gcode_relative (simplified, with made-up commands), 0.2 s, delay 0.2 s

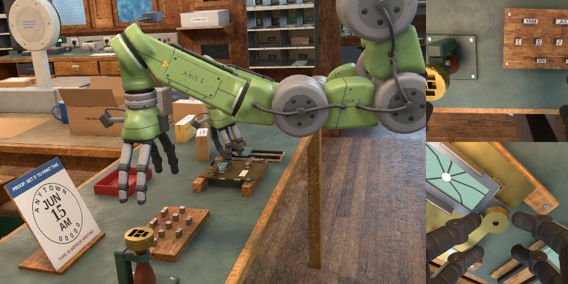R 493 -241 65, -17 -15 -97, 68 -74 0, 28, tips 18 -22 147, 18 22 146, -18 22 147, -18 -22 146. L 483 285 185, 0 0 -100, 0 -100 0, 126, tips 18 74 147, 18 -74 147, -18 -74 147, -18 74 147. Base. Camera 54 1066 535, 34 -89 -30, -94 -33 -7

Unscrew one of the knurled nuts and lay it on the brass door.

T1 G91 G1 X5.9 Y-3.6 Z0.1 A0.0 B0.1 C23.9 S5.9
T1 M100 (thumb) 0.0 1.7 -0.9
T1 M100 (index) 0.0 -3.0 -0.9
T1 M100 (middle) 0.0 -2.8 -1.0
T1 M100 (ring) 0.0 2.9 -1.0
